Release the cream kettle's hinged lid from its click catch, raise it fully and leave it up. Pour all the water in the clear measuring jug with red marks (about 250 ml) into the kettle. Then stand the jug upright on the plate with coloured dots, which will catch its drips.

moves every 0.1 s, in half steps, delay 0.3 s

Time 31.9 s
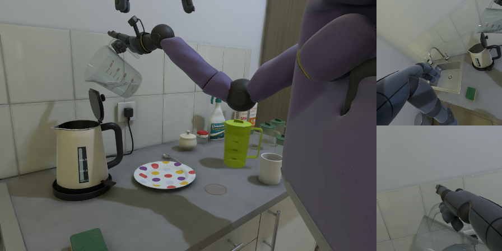C515 R436499466416555494475472593000t558582568i526520553m507520553e540522427 L486479356500600500600500493083t517511604i526408607m507408607e512446278

R498492494504500495500
R500492493504500495500
R500492493504500495500
R501492494502500496500
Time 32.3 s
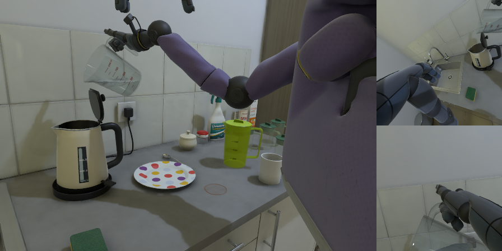C515 R434499464419559497473469591000t558582568i526520553m507520553e539520427 L486479356500600500600500493083t517511604i526408607m507408607e512446278

R501492494502500496500
R501492494502500496500
R501492494502500496500
R501494494504500495500
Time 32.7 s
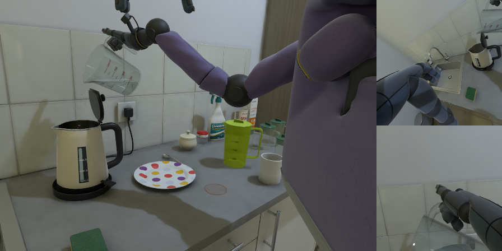C515 R434498464421561498472467590000t558582568i526520553m507520553e538519427 L486479356500600500600500493083t517511604i526408607m507408607e512446278

R501494494504500495500
R501492494502500496500
R501492494502500496500
R501492494504500495500
